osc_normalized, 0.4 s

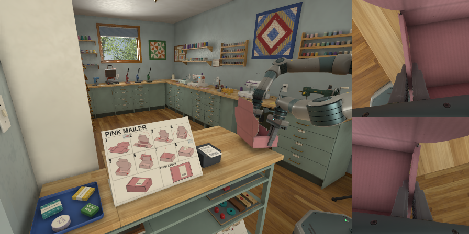R 637 -261 60, 19 6 -98, 29 -96 0, 9. L 551 -52 60, 19 7 -98, 30 -96 -1, 8. Base. Camera 886 1012 544, 20 -93 -30, -98 -21 -1

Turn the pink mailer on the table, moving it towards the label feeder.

[0.001, 0.002, 0.000, 0.000, 0.000, 0.000, 1.00, 0.001, 0.002, 0.000, 0.000, 0.000, 0.000, 1.00, -0.048, 0.156, -0.045]
